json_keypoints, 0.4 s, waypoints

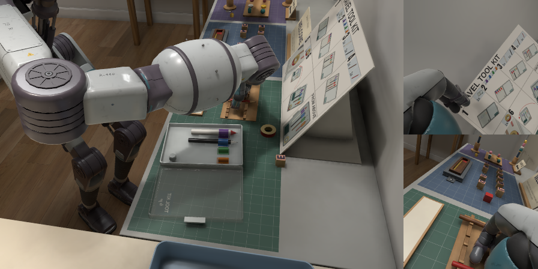R 600 157 7, -17 -7 -98, -39 92 0, 3, tips 24 41 133, 27 75 136, 9 54 93. L 570 407 368, 0 0 -100, -100 0 0, 119, tips 21 14 152, 30 -130 154, 6 -130 154. Camera 1068 -568 643, -48 57 -66, 78 62 -3
{"right": {"points": [620.4, 165.4, 124.8, 604.3, 146.6, 6.8, 595.2, 168.1, 6.9], "thumb": [24.5, 41.0, 132.9], "index": [26.9, 75.2, 135.6], "middle": [8.5, 54.4, 93.0]}, "left": {"points": [569.6, 407.5, 488.0, 500.1, 407.5, 368.0, 639.1, 407.5, 368.0], "thumb": [21.4, 13.5, 151.9], "index": [29.9, -129.6, 153.6], "middle": [5.8, -130.1, 154.5]}}

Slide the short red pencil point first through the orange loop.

{"right": {"points": [620.4, 165.4, 125.1, 603.7, 148.1, 7.1, 596.0, 166.5, 7.1], "thumb": [24.5, 45.7, 132.9], "index": [27.8, 69.5, 135.7], "middle": [8.5, 54.4, 93.1]}, "left": {"points": [569.6, 407.6, 487.9, 500.1, 407.5, 367.9, 639.1, 407.5, 367.9]}}
